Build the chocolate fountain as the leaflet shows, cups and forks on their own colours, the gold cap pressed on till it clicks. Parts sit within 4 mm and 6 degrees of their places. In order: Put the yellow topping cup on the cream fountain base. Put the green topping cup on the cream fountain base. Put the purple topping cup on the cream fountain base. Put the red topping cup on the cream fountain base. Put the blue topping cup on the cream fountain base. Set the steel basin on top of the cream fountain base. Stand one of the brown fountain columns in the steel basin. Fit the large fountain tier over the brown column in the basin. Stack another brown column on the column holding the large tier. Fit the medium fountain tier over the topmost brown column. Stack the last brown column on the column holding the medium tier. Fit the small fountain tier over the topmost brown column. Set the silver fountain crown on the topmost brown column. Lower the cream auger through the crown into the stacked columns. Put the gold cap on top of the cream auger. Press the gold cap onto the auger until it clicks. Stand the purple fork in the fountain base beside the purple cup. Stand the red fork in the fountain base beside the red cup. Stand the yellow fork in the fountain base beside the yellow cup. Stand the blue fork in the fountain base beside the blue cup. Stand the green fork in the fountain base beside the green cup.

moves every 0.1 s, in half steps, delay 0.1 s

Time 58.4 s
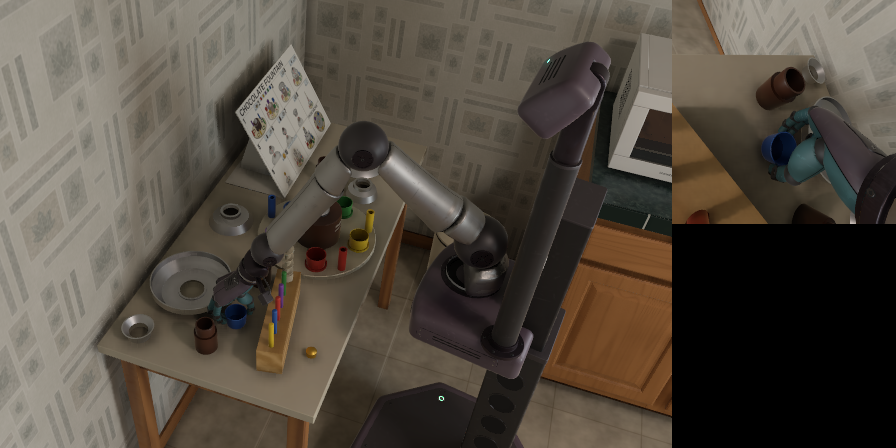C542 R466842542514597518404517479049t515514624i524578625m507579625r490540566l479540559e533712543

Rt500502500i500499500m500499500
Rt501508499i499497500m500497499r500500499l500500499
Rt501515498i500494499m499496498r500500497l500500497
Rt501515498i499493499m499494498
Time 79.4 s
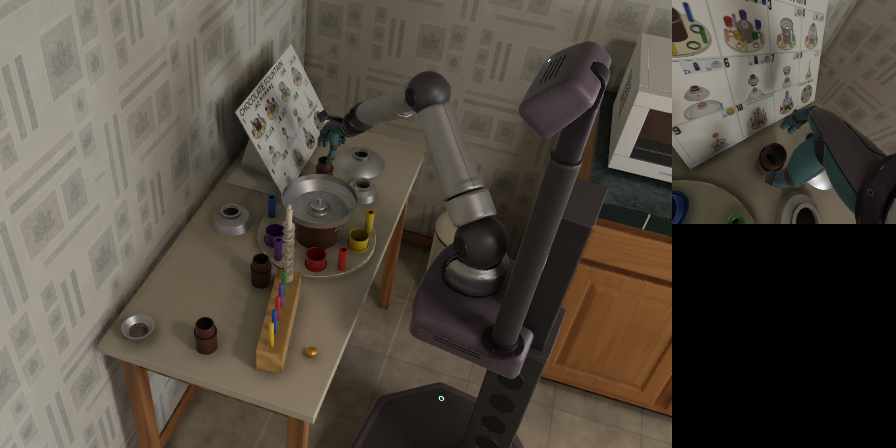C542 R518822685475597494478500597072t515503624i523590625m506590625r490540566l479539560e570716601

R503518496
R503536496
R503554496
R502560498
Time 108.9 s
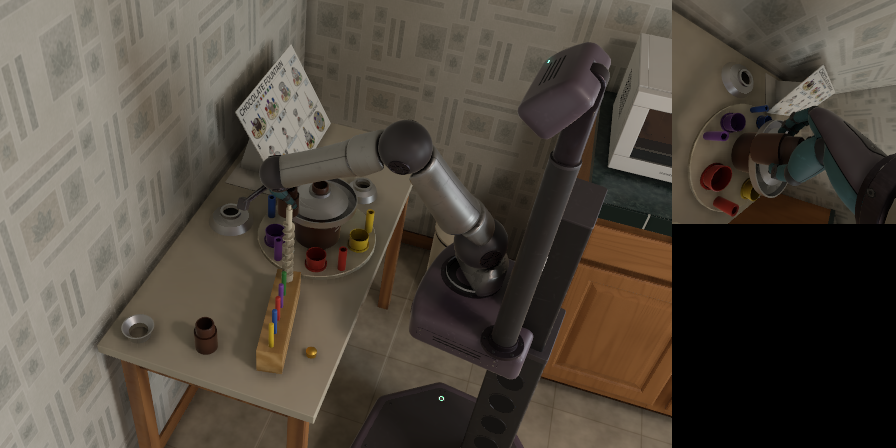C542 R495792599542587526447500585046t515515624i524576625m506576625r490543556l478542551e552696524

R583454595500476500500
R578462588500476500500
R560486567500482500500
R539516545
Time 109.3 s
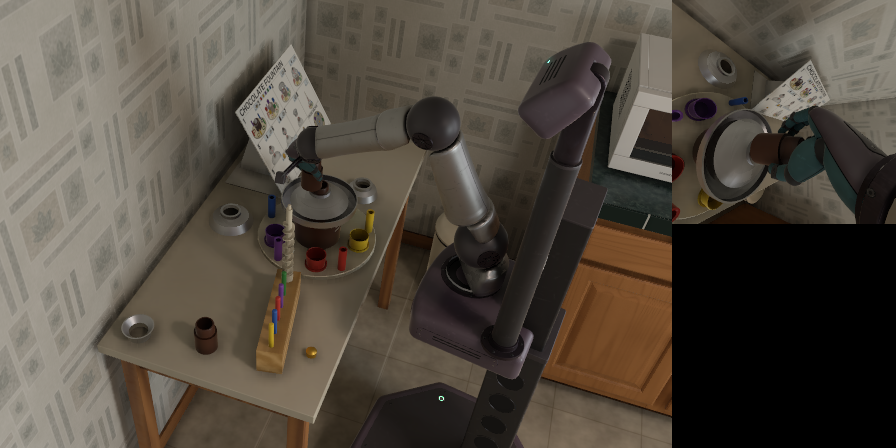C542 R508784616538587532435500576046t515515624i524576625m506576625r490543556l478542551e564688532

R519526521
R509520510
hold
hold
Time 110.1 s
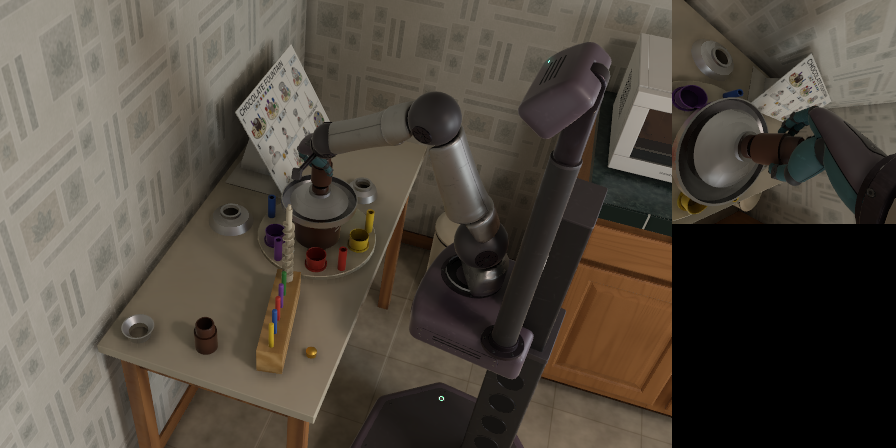C542 R513788622536587533432500573046t515515624i524576625m506576625r490543556l478542551e562688534

R502528500
R502530500
R502528500
R502520500
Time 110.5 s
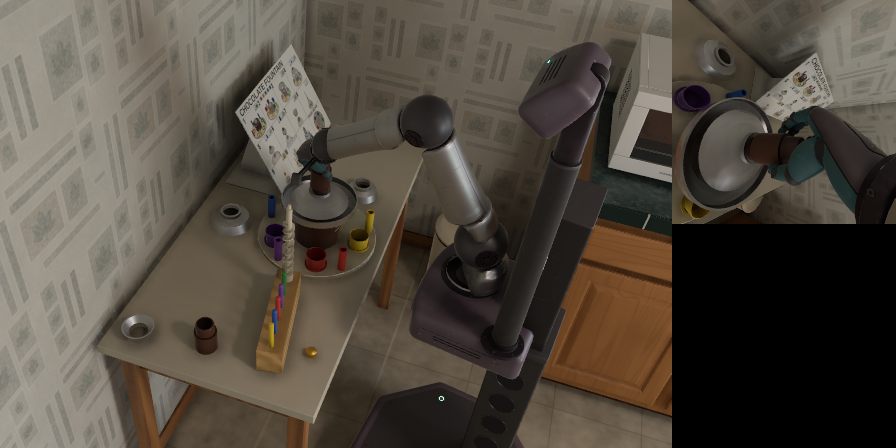C542 R513792622536587533432500573046t515515624i524576625m506576625r490543556l478542551e559690534

hold
hold
hold
Rt501516498i499492499m500492498
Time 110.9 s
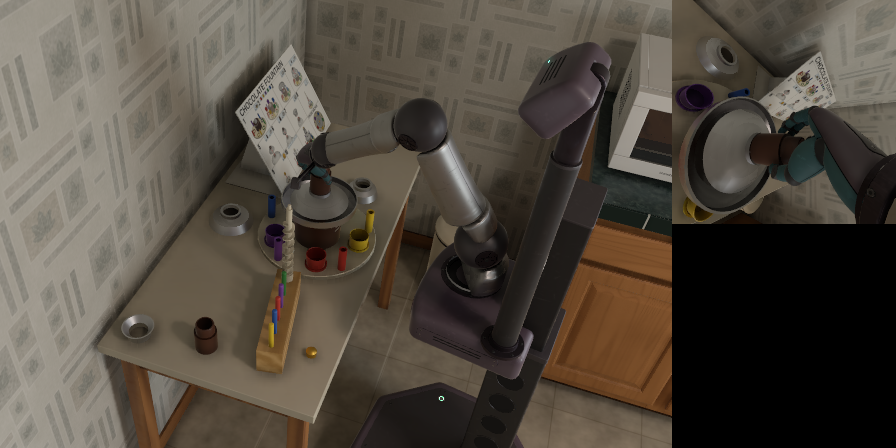C542 R513795622536587533432500573046t515515624i524576625m506576625r490543556l478542551e557691533

Rt500506500i500497500m500497500
Rt500499500i500501500m500501500
Rt500497500i500503500m500503500
Rt501496500i500505500m500505500
Rt501490500i500512500m500512500r500498504l501498504
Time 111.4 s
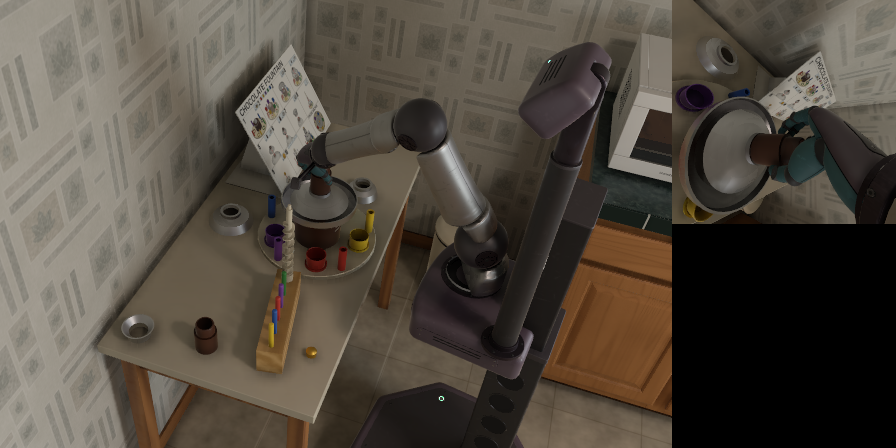C542 R513795622536587533432500573050t514512624i524577625m506578625r490543556l478542551e557691533

Rt501493500i500510500m500510500r500499504l500499503
Rm500506500r500498507l501498506
Rr500500504
Rt500501500r500500504l500500503
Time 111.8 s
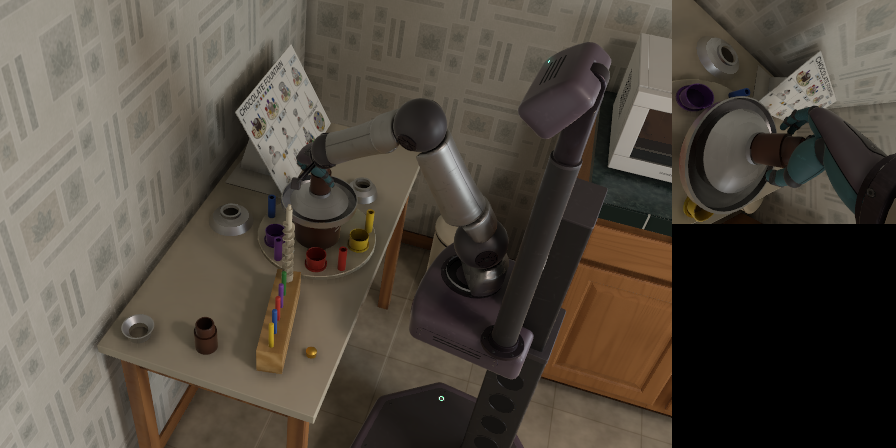C542 R513795622536587533432500573068t515505624i524588625m506588625r490541560l478540555e557691533

Rr500500502l500500502
Rr500500502l500500502
hold
Rr500499501
Rr500499501
hold
R502496500r500500501
R502478500
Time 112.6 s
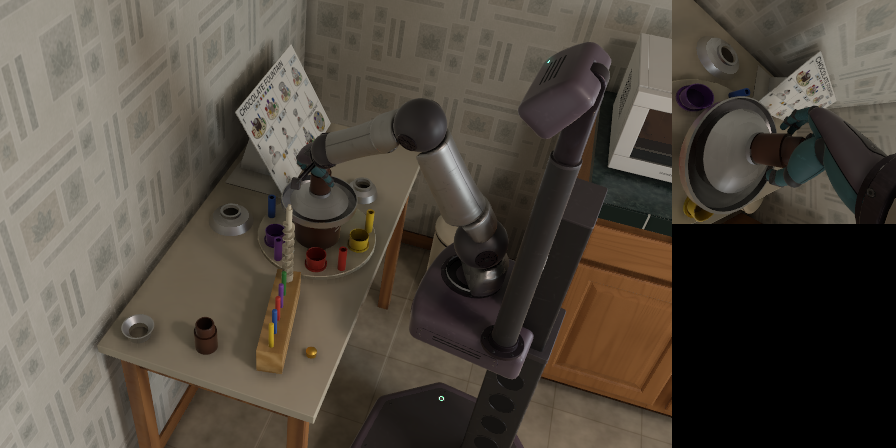C542 R513795622536587533432500573068t515506624i524588625m506588625r490540566l478539559e557691533

R502456500
R502426500
R498408502500500502500t500496500i500504500m500504500
R472416508495498505500
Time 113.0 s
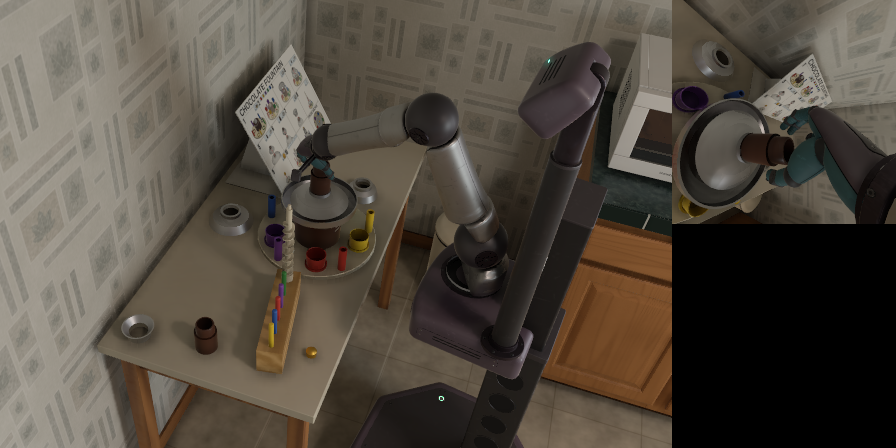C542 R512784622535587533432500573069t515505624i524589625m506589625r490540566l478539559e565687534

R445442515488496510500
R415488522484492513500
R400526526481492517500
R394550527481490519500
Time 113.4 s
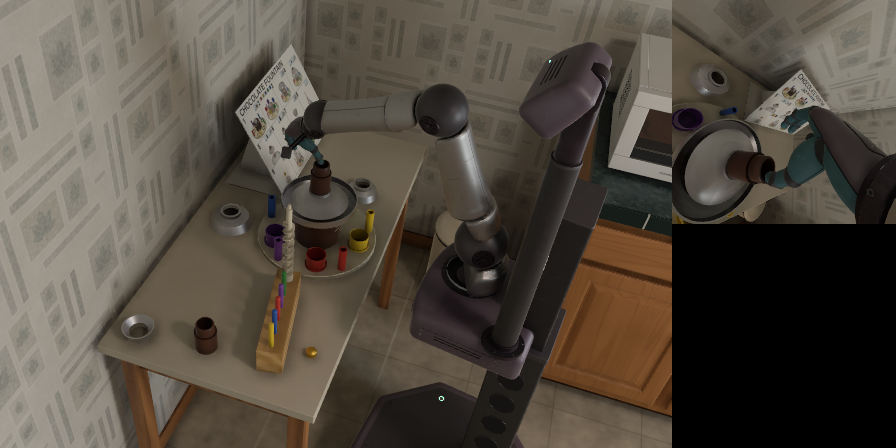C542 R502779624530591528430501571075t515502624i524592625m506592625r490540566l478539559e567686539

R392558526480490521500
R392558526480490521500
R390560528478490521500
R392564528478490523500
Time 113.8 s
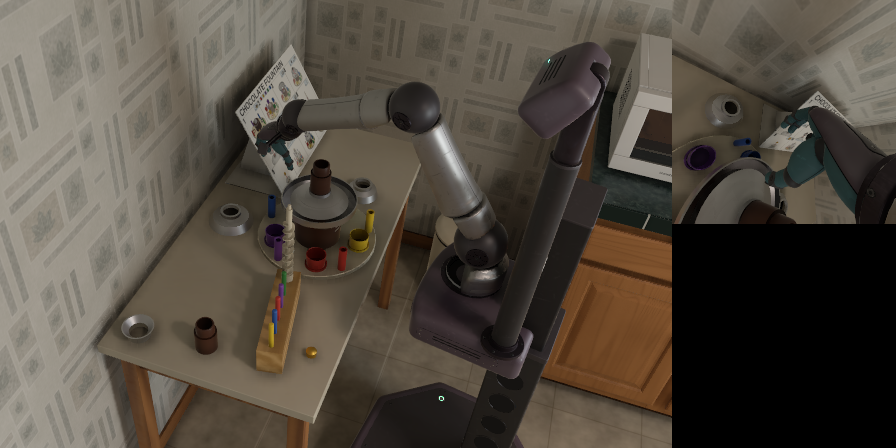C542 R480790629517597517425501567075t515502624i524592625m506592625r490540566l478539559e553695554

R396568527476490524500
R405576524476490524500
R415584522478490523500
R428600518485494516500
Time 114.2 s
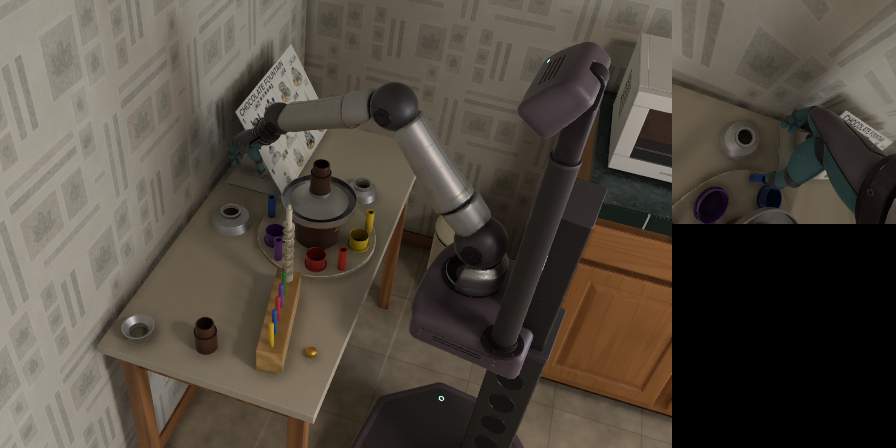C542 R462803633504600503421501562075t515502624i524592625m506592625r490540566l478539559e547707571

R441610514
R458616509
R471614503
R488596502
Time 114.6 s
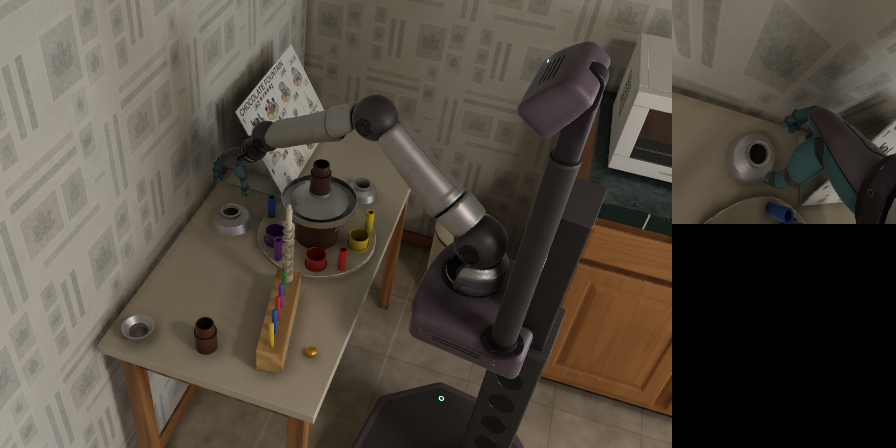C542 R454819635500600500421500561075t515502624i524592625m506592625r490540566l478539559e540719578

R496576499
R500544500
R502522498
hold
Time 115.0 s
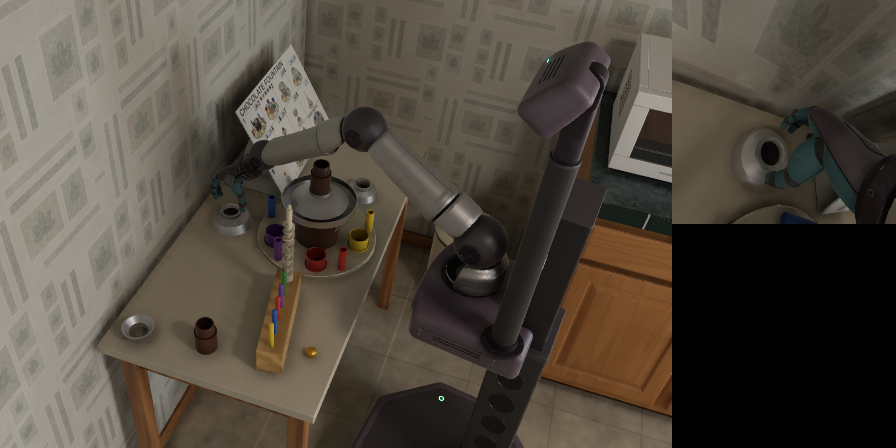C542 R452832635500600500421500561075t515502624i524592625m506592625r490540566l478539559e536728580

hold
R502498500
R502500500
R502510500
R502524500
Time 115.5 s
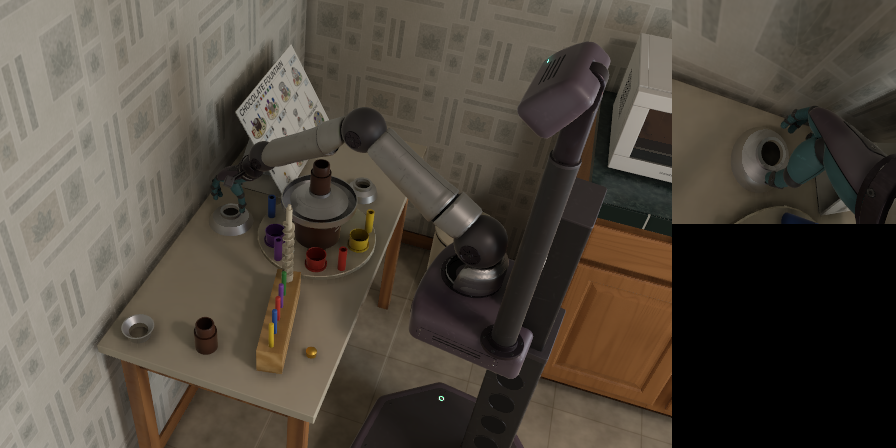C542 R452832635500600500421500561075t515502624i524592625m506592625r490540566l478539559e535728580

R502532498500498502500
R502532498
R502522498
R502512500
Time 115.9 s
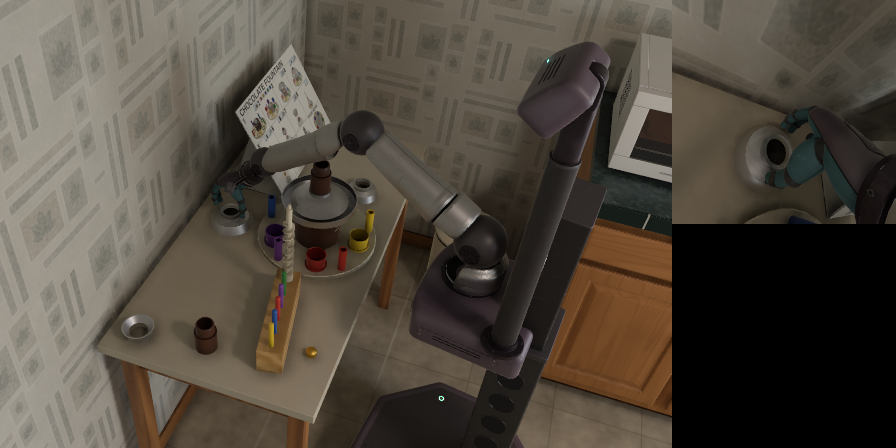C542 R452838635499600500420500560075t515502624i524592625m506592625r490540566l478539559e535731581

hold
hold
hold
Rt500505500i500495500m500495500
hold
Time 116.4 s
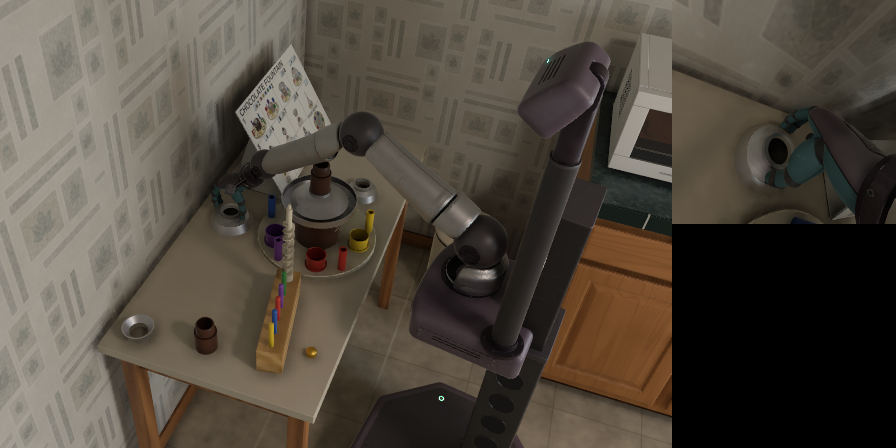C542 R452839635499600500420499560075t515502624i524592625m506592625r490540566l478539559e534732582

Ri500495500m500495500
Rt500504500i500495500m500495500
Rt500504500i500495500m500495500
Rt500504500i500495500m500495500
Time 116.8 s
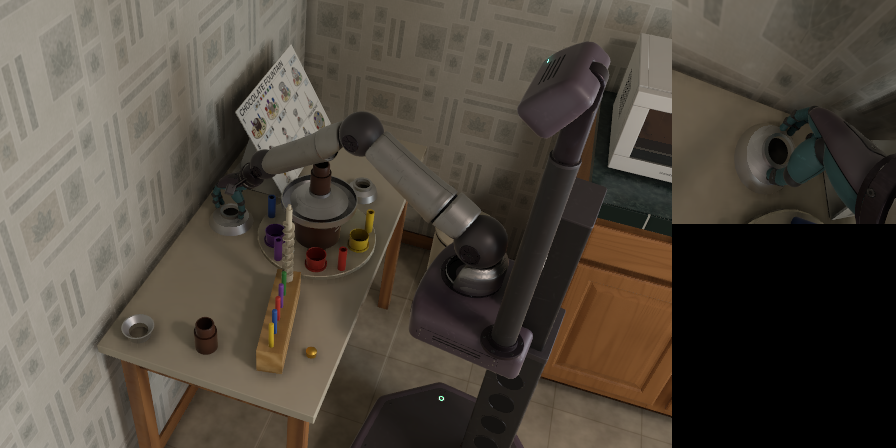C542 R452839635499600500420499560063t515507625i524585625m506585625r490540566l478539559e534732582

Rt500504500i500495500m500495500
Rt500504500i500495500m500495500
Rt500504500i500495500m501495500
Rt500499500i500495500m501500500
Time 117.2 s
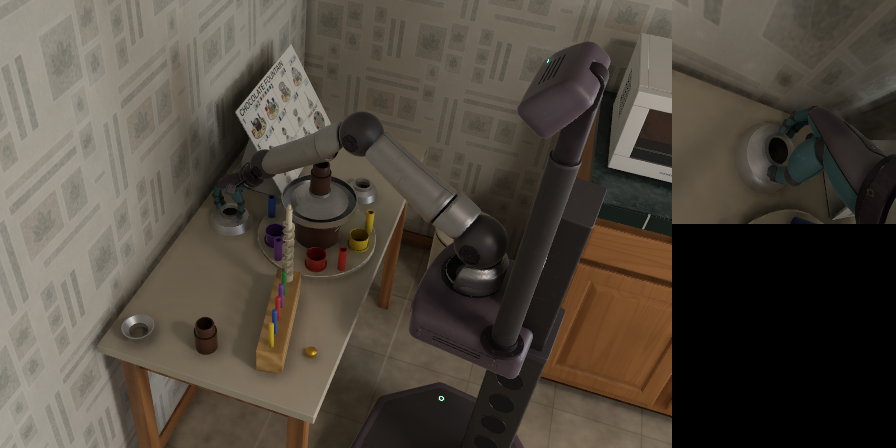C542 R452839635499600500420499560053t515511625i524580625m506580626r490540566l478539559e534732582

Rt500510499m500496499r500500499
Rt501522497i499492499m499491498r500500497l501500497
Rt502531494i498488498m499486496
Ri498487497r500500497
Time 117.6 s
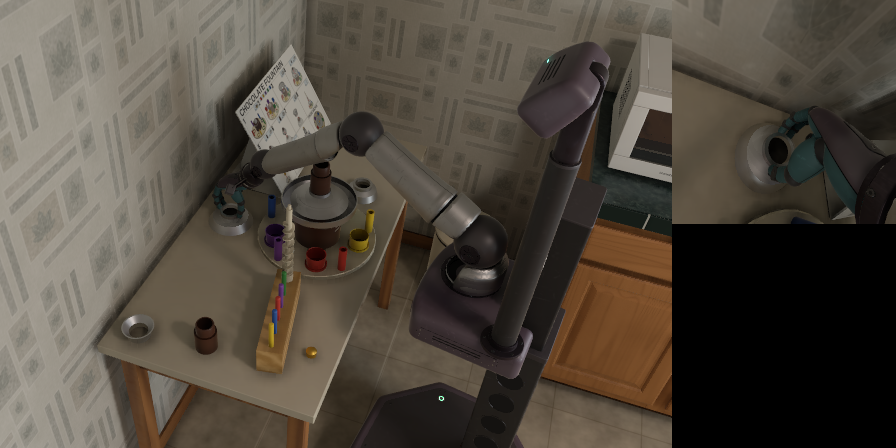C542 R452839635499600500420499560050t515513624i524578626m506579625r490540564l479539558e534732582

Rt503530494i498484497m500484496r500500497l501500498
Rl501500498
Rr500500497l500500498
Rr500500497l500500498
hold
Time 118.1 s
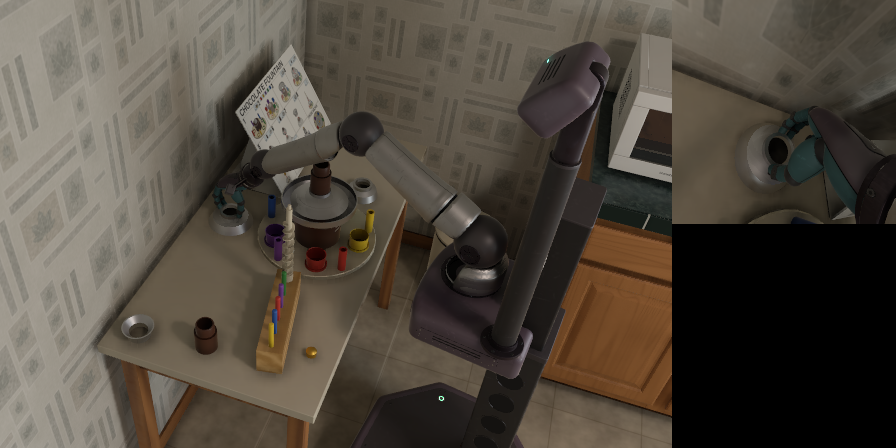C542 R452839635499600500420499560049t515513624i523578625m506577625r490540560l479540554e534732582

Rt502531493r500501497l500501498
R502486498
R502466498
R502434498r499501499l500501499
R502404500
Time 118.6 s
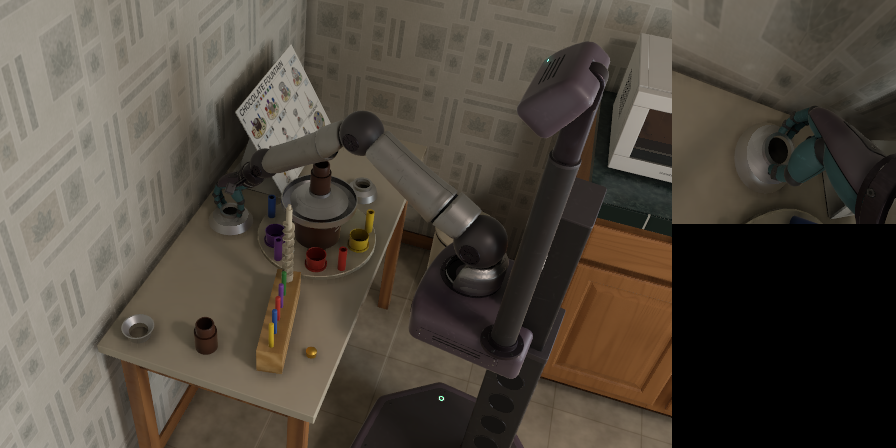C542 R452837635499600500420500560049t515513624i523578625m506578625r490541557l479540552e535731581

R504380499
R509366497t501530493r500501499l500501499
R517360495
R529360495
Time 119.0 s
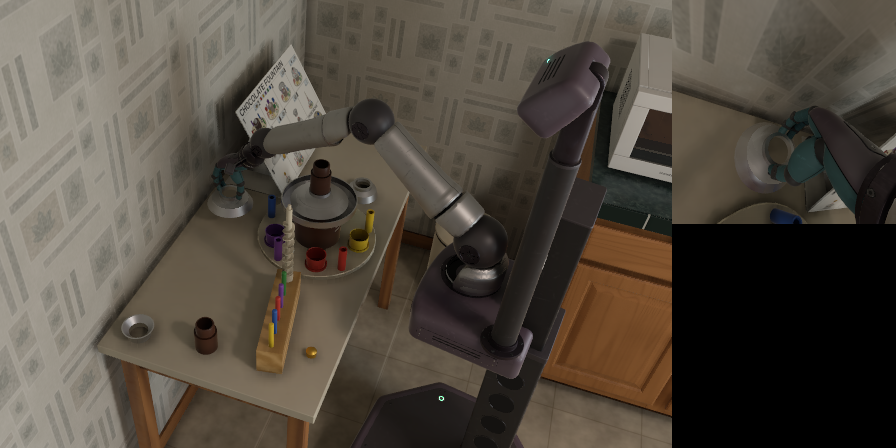C542 R453819635499600500420499560049t515513624i523578625m506578625r490542557l478541551e540720578

R544366491
R561372488500502498500
R578382485500506498500
R590392481500510500500
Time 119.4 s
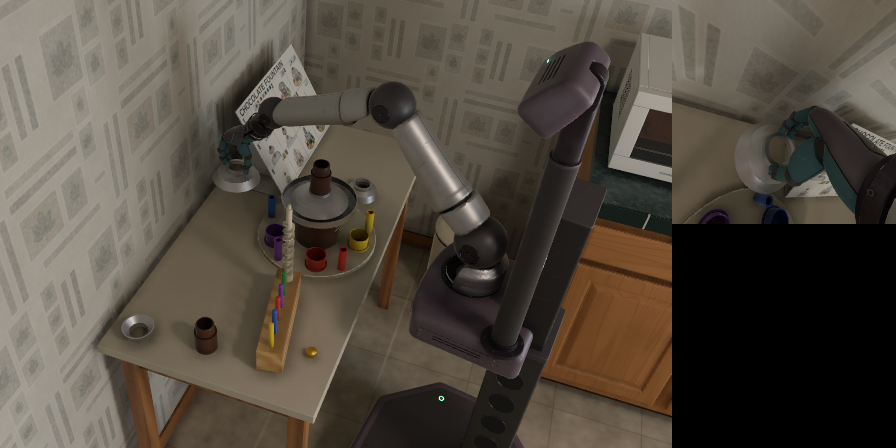C542 R459796633499600500420499560049t514513624i523578625m506578625r490542556l478542551e550706574

R603406479500512500500
R613418477498512500500
R622428476498512498500
R626434475500510500500
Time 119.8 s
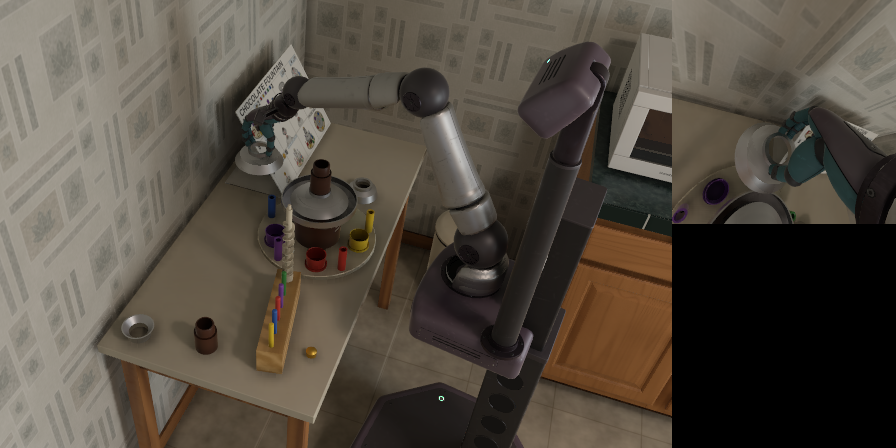C542 R476779630499600501424499565049t514513624i523578625m506578625r490542556l478542551e564692565

R626440475500510500500
R628444475500512500500
R622466476500512498500
R611502478500510498500
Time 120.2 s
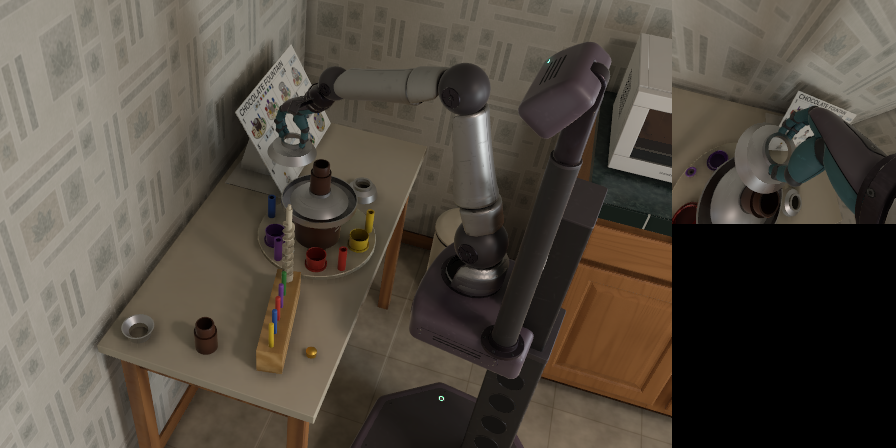C542 R497768626499600501429499570049t514513624i523578625m506578625r490542556l478542551e581683554

R586536484
R550556490
R523552496
hold
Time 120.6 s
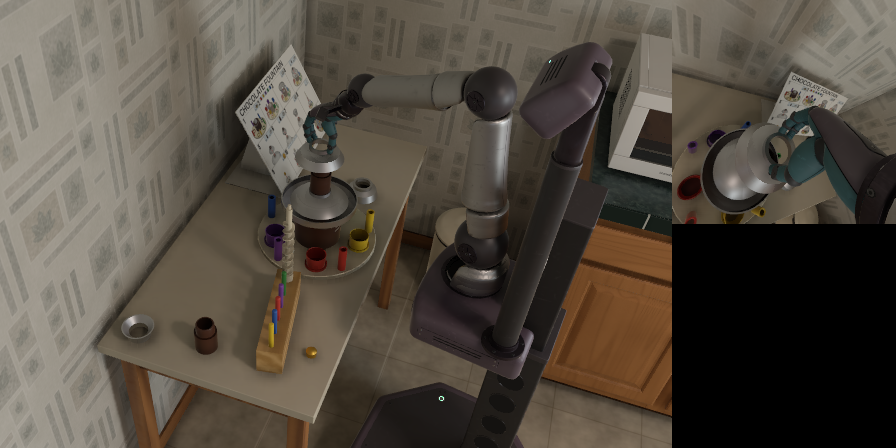C542 R513771623499600501432499573049t514513624i523578625m506578625r490542556l478542551e589681547

R502512498
hold
hold
hold
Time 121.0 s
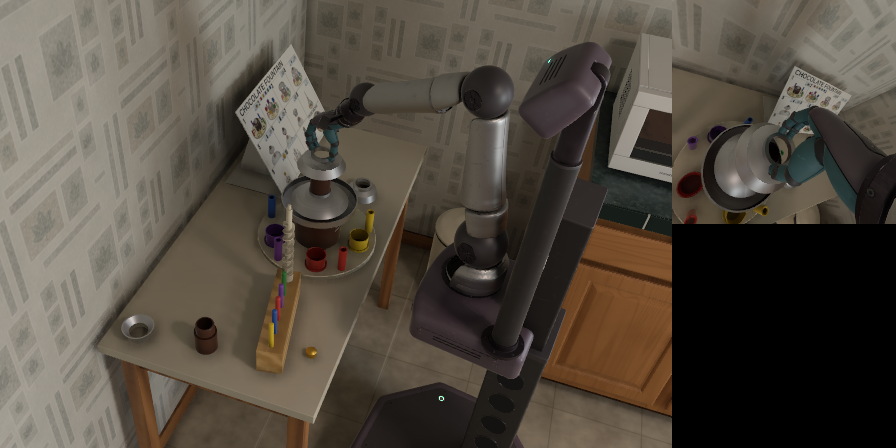C542 R513775623500600501432499573049t514513624i523578625m506578625r490542556l478542551e588681548

R502512500
R502524500
R502536500
R502536500
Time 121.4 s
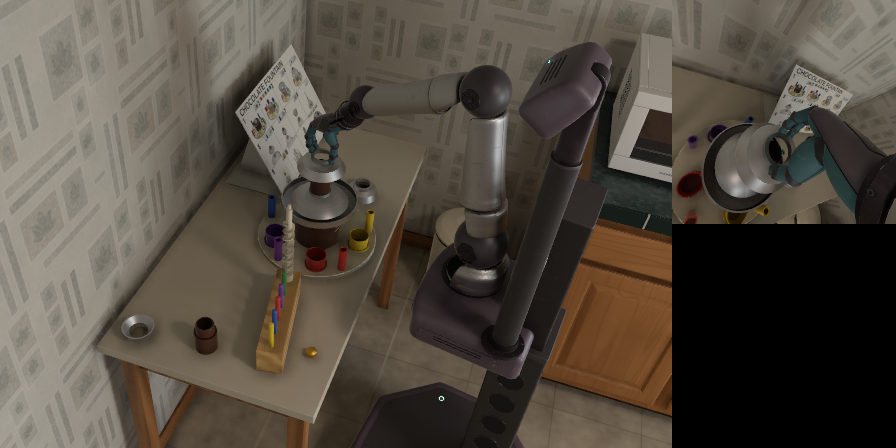C542 R513778623500600501432499573049t514513624i523578625m506578625r490542556l478542551e588681549

R502536500
R504536501
R504538501
R502536500
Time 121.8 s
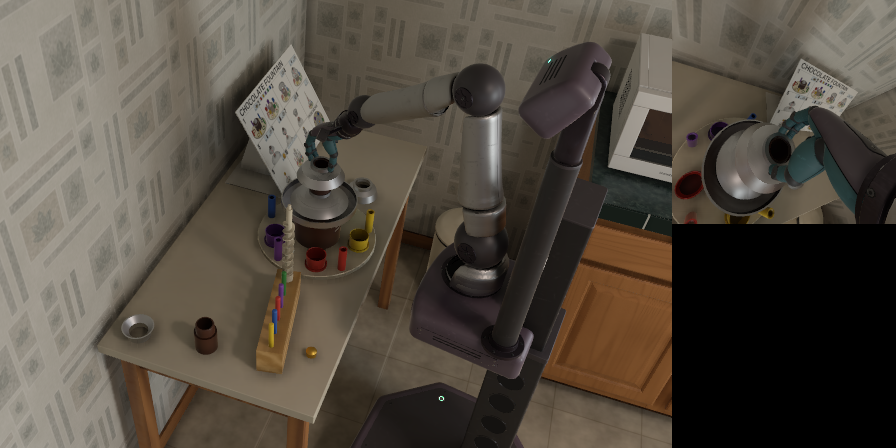C542 R514785623500600501432499573049t514513624i523578625m506578625r490542556l478542551e585682552

R502524500
hold
hold
hold
Rt502523496i499488498m501489497r500501500
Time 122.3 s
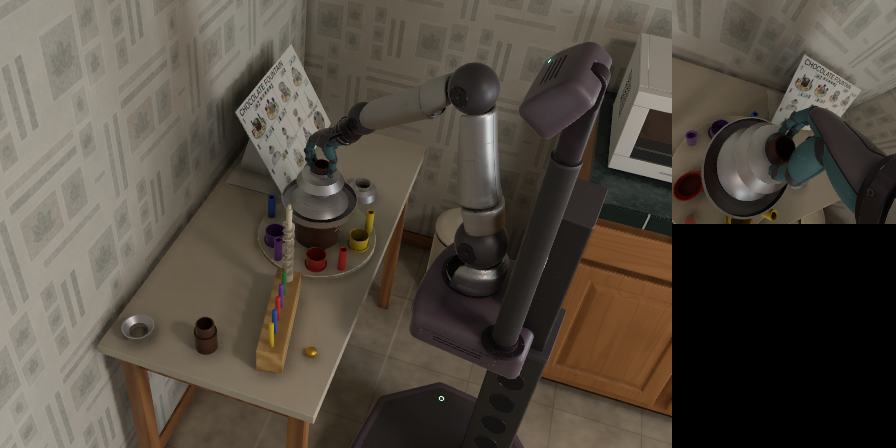C542 R513788623500600501432499573050t514513624i524578625m506578625r490543556l478542551e583683554

Rt500508499i500496499m500496499r500501500
Rt500499500i500501500m500501500r500499500
Rt500497500i500503500m499503500r500499500
Rt500495500i500505500m500505500
Rt500490500i500512500m500512500r500499504l500498503
Rt501492500i500509500m501509500l500499503
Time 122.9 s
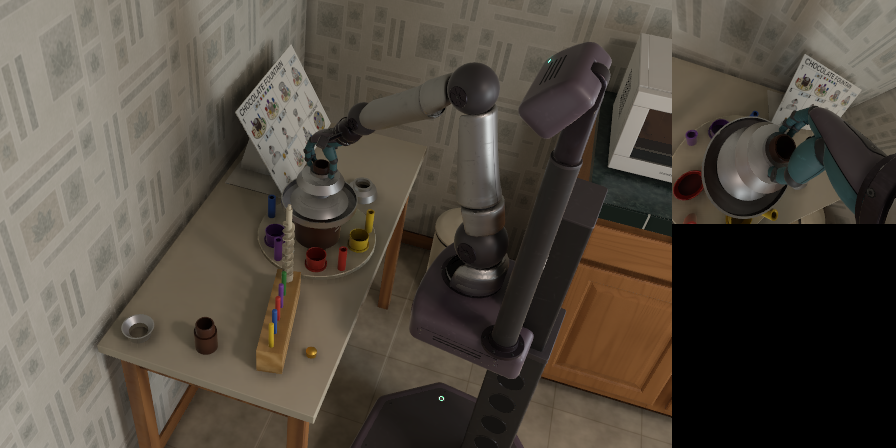C542 R514789623500600501432499573062t514507624i524584625m506584625r490542557l478542551e583683554

Rt501496500i500505500r500499507l501498506
Rt501500500l501500504
Rt500501500r500500504l500500503
Rt500501500r500500502l500500502
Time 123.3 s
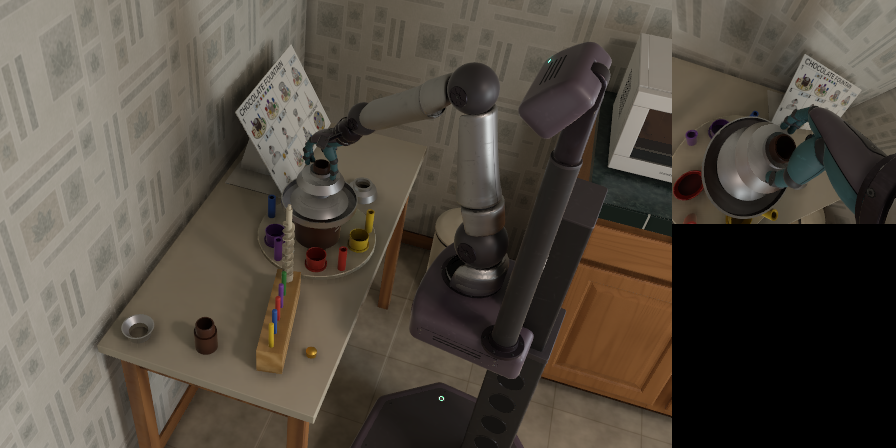C542 R514789623500600501432499573071t515503624i524590625m506590625r490541563l479540557e583683554

Rr500500502
hold
Rl500500501
R502496498r500500501
R502478498l500499501
R497460495i500501500
R472462475498496502500l501499501
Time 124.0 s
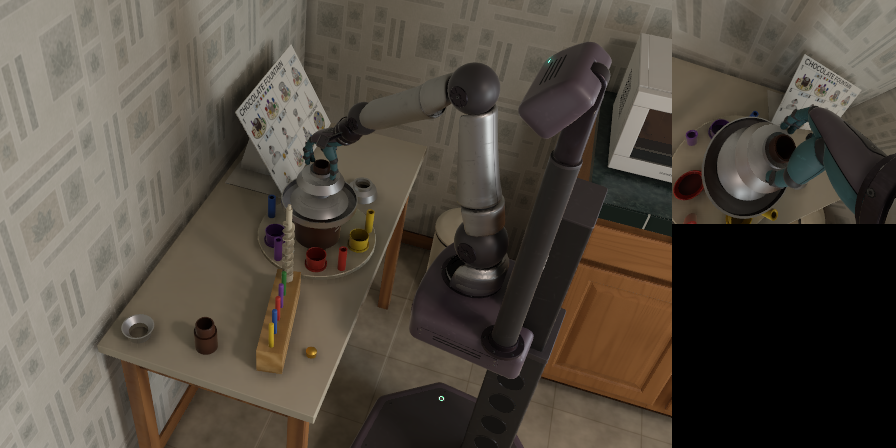C542 R514788623500600501432499573071t515504624i524590625m506590625r490540566l478540559e583683554

R444480450495492503500
R417504429493486503500
R404518417493484505500
R399526414491484505500
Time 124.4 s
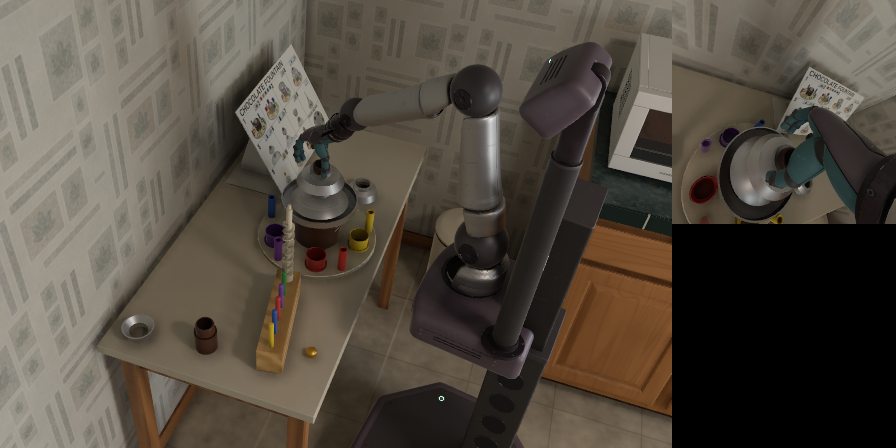C542 R506784616499600499429500570071t515504624i524590625m506590625r490540566l479539560e583682551

R399526412491484505500
R402528410493484505500
R404526407493482505500
R409528402493482507500
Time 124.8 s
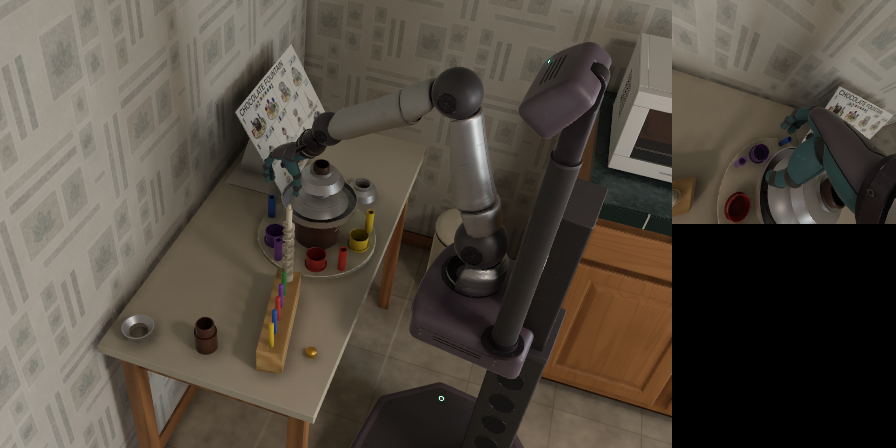C542 R488788601497600494422502563071t515504624i524590625m506590625r490540566l479539560e574685552

R414528398493482507500
R423528394493484507500
R430528389491484505500
R436528384491484505500
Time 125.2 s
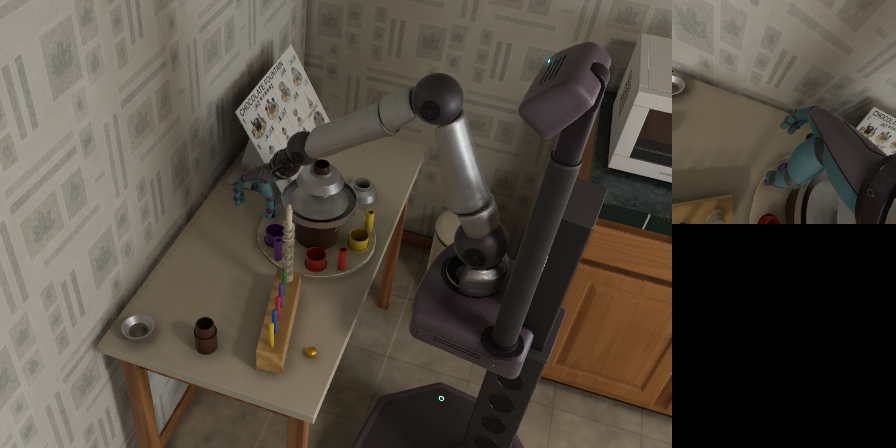C542 R472794583495599489416501555071t515504624i524590625m506590625r490540566l479539560e565688550

R441528381491482505500
R450528376493482505500
R454526375493484507500
R460526374493484507500
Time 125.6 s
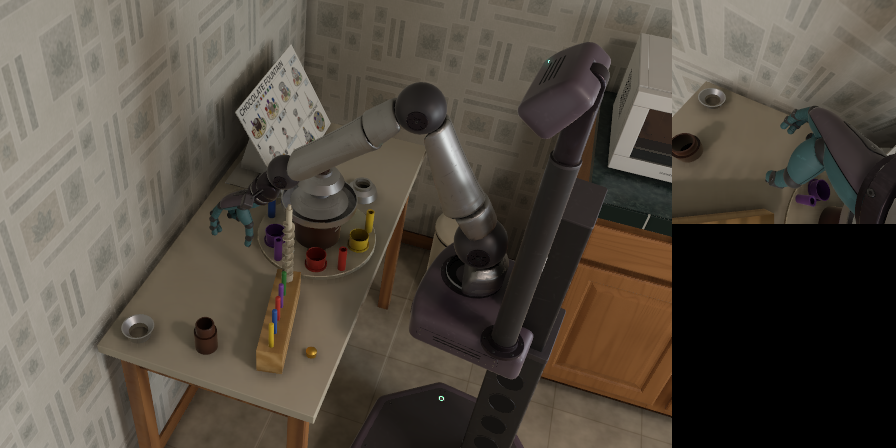C542 R460799560494598483410502544071t515504624i524590625m506590625r490540566l479539560e556692544

R465528372491484505500
R464532374491480505500
R466542379491480507500
R472562400493484505500
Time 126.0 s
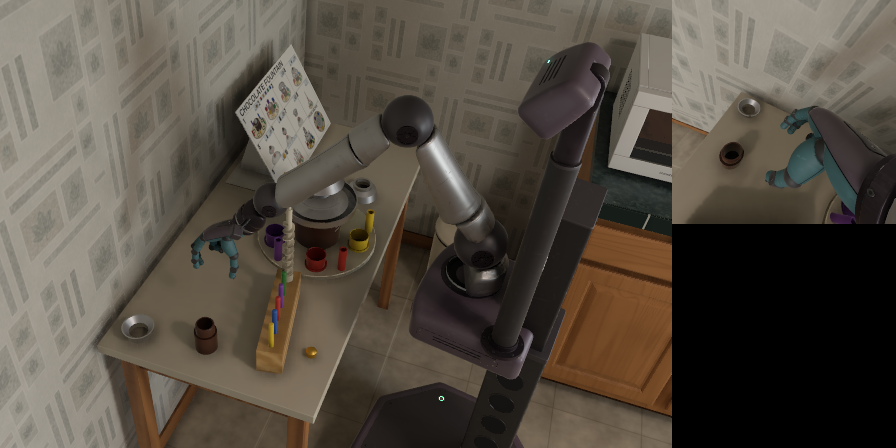C542 R454804540493597479407501536071t515504624i524590625m506590625r490540566l479539560e551695540

R481578422495492503500
R490582454
R496572477
R499546494
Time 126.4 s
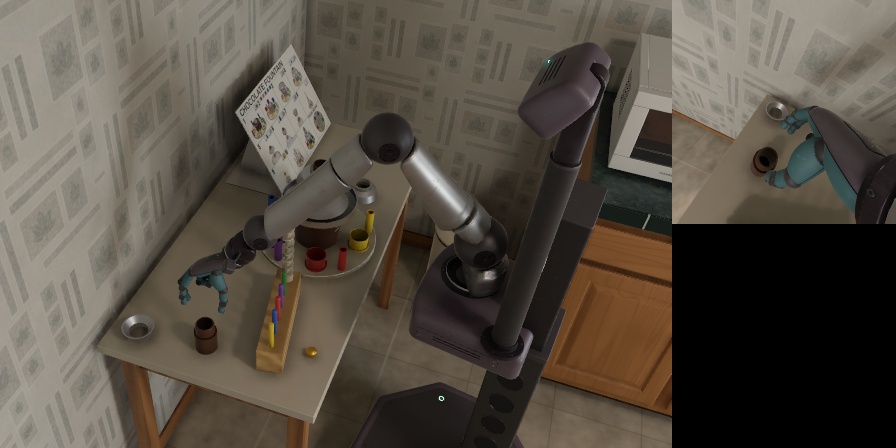C542 R450816525493597475404500530071t515504624i524590625m506590625r490540566l479539560e542702535

hold
hold
hold
hold
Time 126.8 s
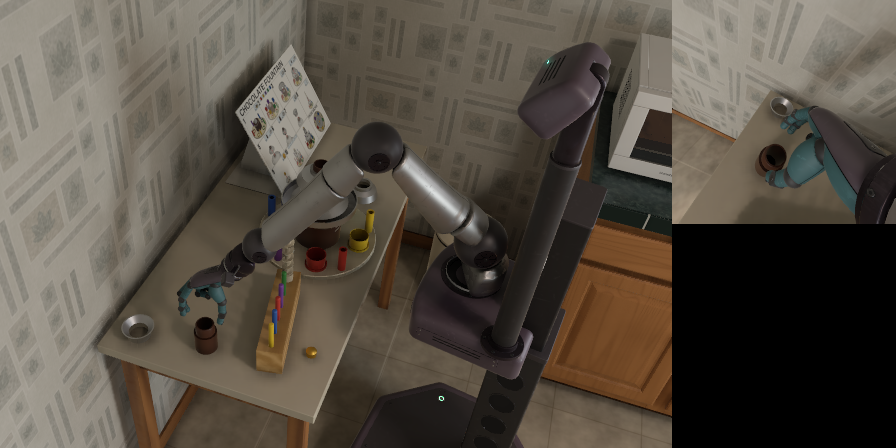C542 R450822524492597475405500530071t515504624i524590625m506590625r490540566l479539560e538706534

hold
R504518501
R506538501
R506556501
R504560501
R504558501
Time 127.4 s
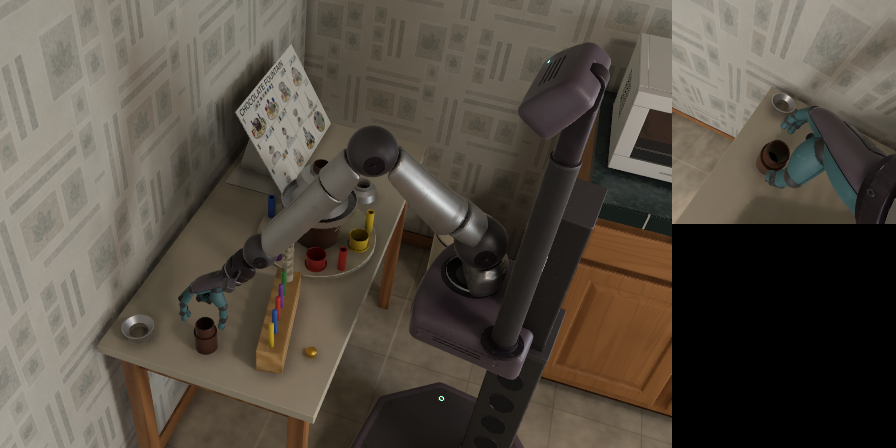C542 R450827524492597475405500530071t515504624i524590625m506590625r490540566l479539560e536709533

R504552501
R504536501
R504520501
hold
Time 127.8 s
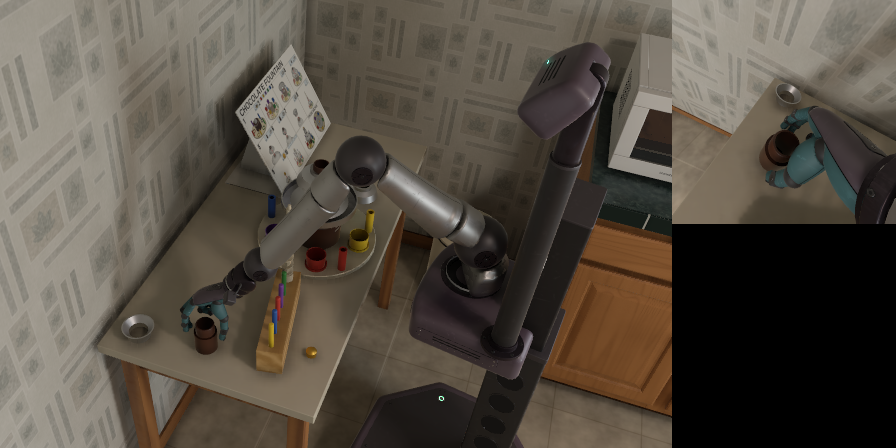C542 R450837524493597475405500530071t515504624i524590625m506590625r490540566l479539560e530715533

hold
hold
Rt500506500i500494500m500495500
hold
Ri500494500m500495500
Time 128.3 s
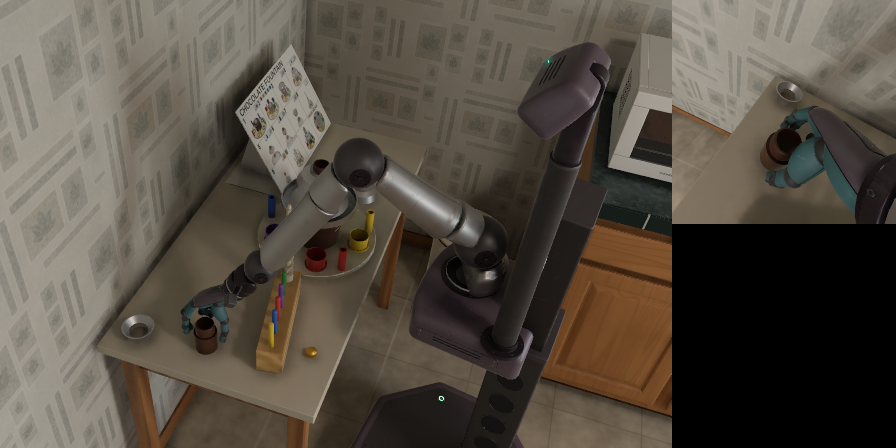C542 R450838524492597475405500530069t515505624i524589625m506589625r490540566l479539560e530715533

Rt500505500i500494500m500495500
Rt500505500i500495500m500495500
Ri500495500m500495500
Rt500504500i500495500m500495500
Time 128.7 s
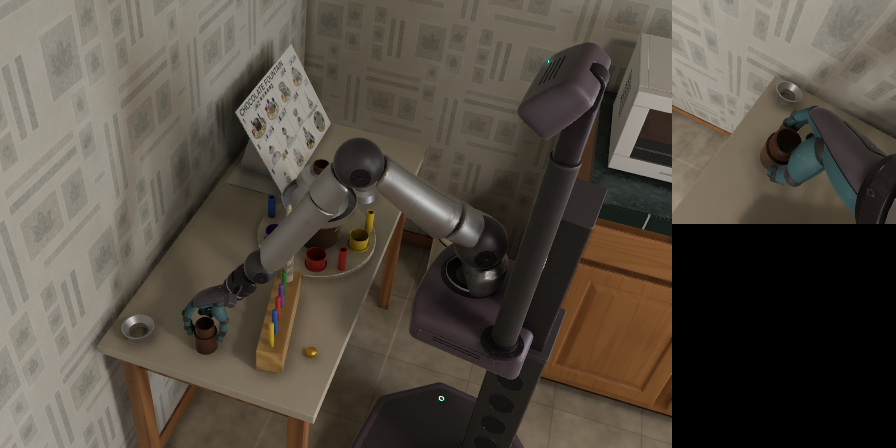C542 R450838524492597475405500530053t515512624i524580625m506581625r490540566l479539560e530715533

Rt500504500i500495500m500495500
Rt500499500i500499500m500495500
Rt500503500i500499500m500499500
Rt501512499i499496500m500496499r500500498l500501498
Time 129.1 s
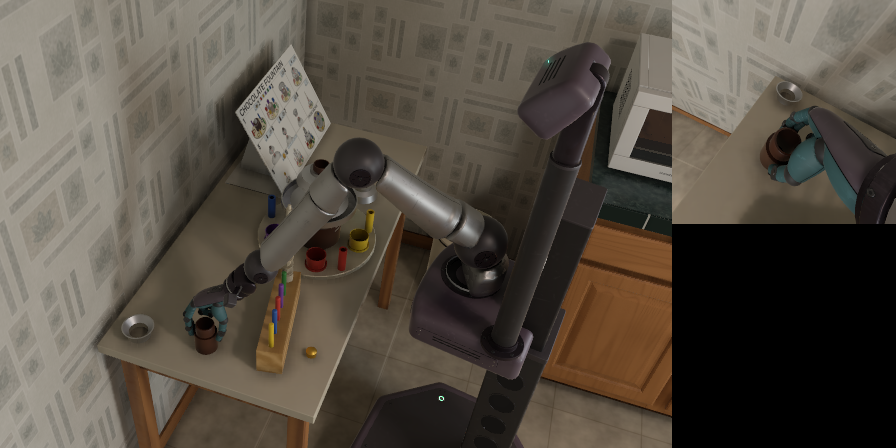C542 R450838524492597475405500530050t515512624i524577625m506577626r490540566l479539560e530715533

Rt501521497i499491499m500493498r500500497l500500497
Rt501521496i499490498m500491497l501500497
Rt501521496i499488498m500489497r500500497l501500497
Rr500500497
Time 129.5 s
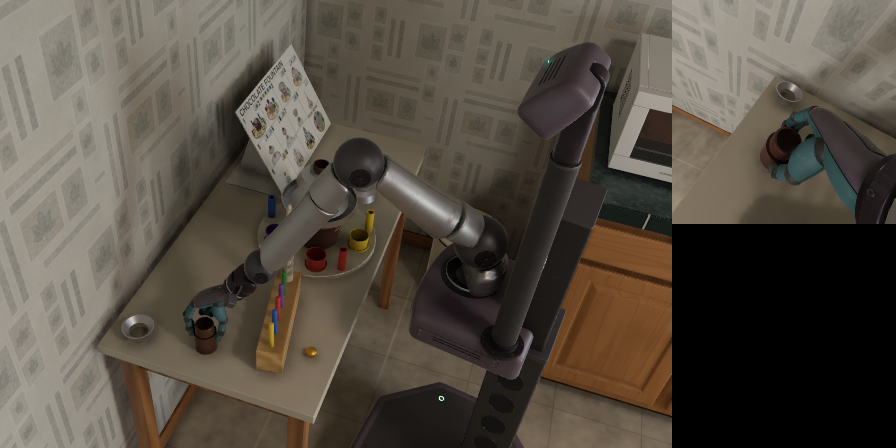C542 R450838524492597475405500530046t515516624i524577625m506577625r490540563l479539557e530715533

Rl500500498
Rr500500497l500500498
hold
R502486500r500500497l500501498
R502464500
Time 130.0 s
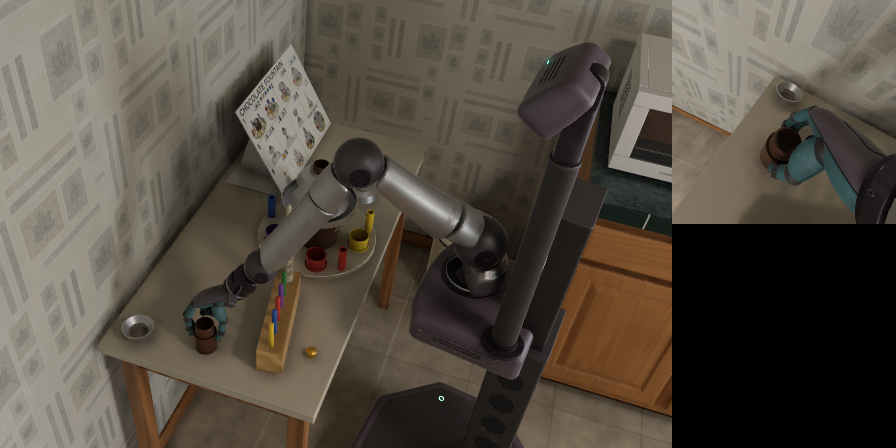C542 R450838524492597475405500530046t515516624i524577625m506577625r490540560l479539554e530715533

R504434503
R509406508r499501498l500501498
R515384519
R521372530
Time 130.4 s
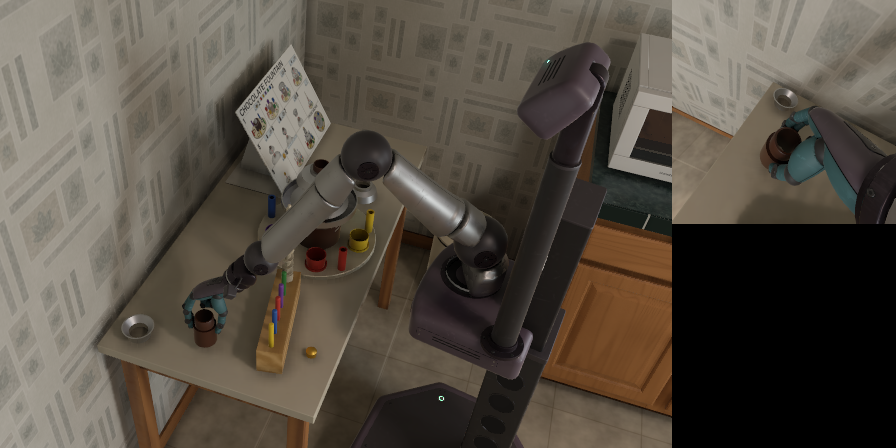C542 R451829524492597475405500530046t515516624i524577625m506577625r490540558l479540552e535709534

R533372546r500502499l500501499
R543380560500500500500
R552394576502504500500
R560408589500510500500
